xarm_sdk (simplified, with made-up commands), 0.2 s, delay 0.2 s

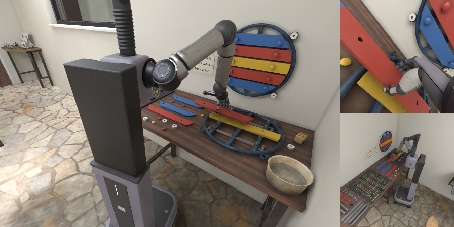R 450 -352 84, 1 0 -100, 96 -27 1, 53, tips 14 6 105, 18 72 105, 3 72 105, -11 72 102. Base. Camera -509 -429 594, 79 35 -51, 40 -92 0
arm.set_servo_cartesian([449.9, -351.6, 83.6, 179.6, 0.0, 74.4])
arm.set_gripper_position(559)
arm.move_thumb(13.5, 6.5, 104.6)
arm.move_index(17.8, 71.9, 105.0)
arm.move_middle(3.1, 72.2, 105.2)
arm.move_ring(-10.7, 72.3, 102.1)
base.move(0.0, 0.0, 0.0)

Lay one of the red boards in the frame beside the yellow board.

arm.set_servo_cartesian([350.4, -449.5, 82.0, 180.1, 0.1, 74.8])
arm.set_gripper_position(401)
arm.move_thumb(11.5, 24.5, 102.6)
arm.move_index(17.7, 62.4, 104.4)
arm.move_middle(3.2, 66.3, 104.3)
arm.move_ring(-10.2, 69.4, 102.1)
